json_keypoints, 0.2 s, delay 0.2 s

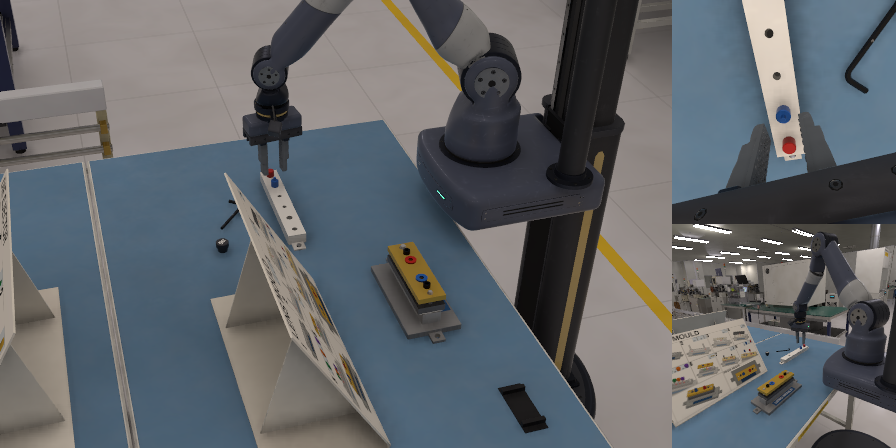R 457 -129 870, 0 0 -100, 99 13 0, 30. Base. Camera 829 1494 1910, -24 -78 -58, -96 29 1
{"arm": {"points": [458.0, -128.9, 989.6, 432.7, -132.1, 869.7, 482.3, -125.7, 869.5]}, "base": [0.0, 0.0, 0.000]}

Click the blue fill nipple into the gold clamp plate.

{"arm": {"points": [457.0, -128.9, 958.9, 432.4, -132.0, 838.9, 482.0, -125.9, 839.0]}}
